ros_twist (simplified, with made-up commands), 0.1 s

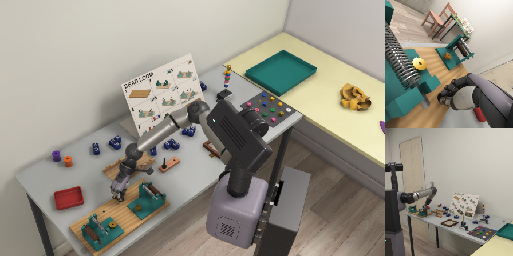R 505 -66 831, 1 1 -100, 26 97 1, 0, tips 12 34 105, 20 48 105, 5 44 104, -8 35 51. Base. Camera -48 847 2210, 22 -70 -68, -93 -35 7

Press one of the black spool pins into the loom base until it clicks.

twist: {linear: {x: 0.005, y: 0.003, z: 0.016}, angular: {x: 0.00, y: 0.00, z: 0.00}}
gripper: {position: 0.000}
thumb: {thumb_x: 0.000, thumb_y: 0.000, thumb_z: 0.000}
index: {index_x: 0.000, index_y: 0.000, index_z: 0.000}
middle: {middle_x: 0.000, middle_y: 0.000, middle_z: 0.000}
ring: {ring_x: 0.000, ring_y: 0.000, ring_z: 0.000}
cmd_vel: {linear: {x: 0.000, y: 0.000}, angular: {z: 0.00}}
